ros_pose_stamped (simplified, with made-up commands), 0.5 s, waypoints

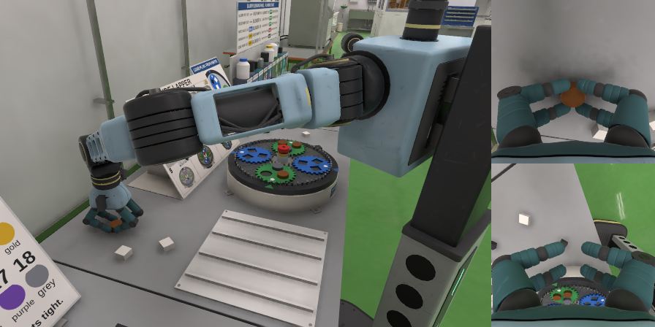R 383 -309 155, 0 0 -100, -99 -12 0, 19, tips 19 -17 109, 19 18 109, -19 17 109, -19 -17 109. L 429 515 -8, 0 0 -100, -69 -72 0, 6, tips 19 11 108, 19 -11 108, -19 -11 108, -19 11 107. Base. Camera -222 680 503, 66 -58 -47, -65 -76 3
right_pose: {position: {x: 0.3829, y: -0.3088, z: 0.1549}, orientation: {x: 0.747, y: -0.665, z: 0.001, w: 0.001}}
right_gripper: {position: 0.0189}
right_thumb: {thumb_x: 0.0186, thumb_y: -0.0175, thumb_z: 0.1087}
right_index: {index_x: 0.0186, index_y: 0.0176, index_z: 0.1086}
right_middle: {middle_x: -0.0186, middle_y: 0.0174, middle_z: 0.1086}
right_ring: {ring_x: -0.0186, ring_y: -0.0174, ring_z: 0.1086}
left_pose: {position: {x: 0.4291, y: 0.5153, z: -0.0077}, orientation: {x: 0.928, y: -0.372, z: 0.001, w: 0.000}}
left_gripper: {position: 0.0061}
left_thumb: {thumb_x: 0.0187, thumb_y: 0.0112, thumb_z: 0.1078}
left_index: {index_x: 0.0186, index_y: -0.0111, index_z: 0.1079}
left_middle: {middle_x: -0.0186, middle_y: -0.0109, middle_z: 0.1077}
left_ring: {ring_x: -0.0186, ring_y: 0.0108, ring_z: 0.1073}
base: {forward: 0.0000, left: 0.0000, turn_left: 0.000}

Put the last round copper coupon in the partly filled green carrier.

right_pose: {position: {x: 0.3829, y: -0.3095, z: 0.1547}, orientation: {x: 0.748, y: -0.664, z: 0.000, w: 0.001}}
right_gripper: {position: 0.0192}
right_thumb: {thumb_x: 0.0186, thumb_y: -0.0176, thumb_z: 0.1088}
right_index: {index_x: 0.0186, index_y: 0.0173, index_z: 0.1077}
right_middle: {middle_x: -0.0186, middle_y: 0.0173, middle_z: 0.1087}
right_ring: {ring_x: -0.0186, ring_y: -0.0177, ring_z: 0.1088}
left_pose: {position: {x: 0.4280, y: 0.5109, z: 0.0123}, orientation: {x: 0.928, y: -0.372, z: 0.001, w: 0.000}}
left_gripper: {position: 0.0000}
left_thumb: {thumb_x: 0.0186, thumb_y: 0.0041, thumb_z: 0.1020}
left_index: {index_x: 0.0186, index_y: 0.0010, index_z: 0.0988}
left_middle: {middle_x: -0.0186, middle_y: -0.0002, middle_z: 0.0985}
left_ring: {ring_x: -0.0186, ring_y: 0.0008, ring_z: 0.0988}
base: {forward: 0.0001, left: 0.0001, turn_left: 0.000}
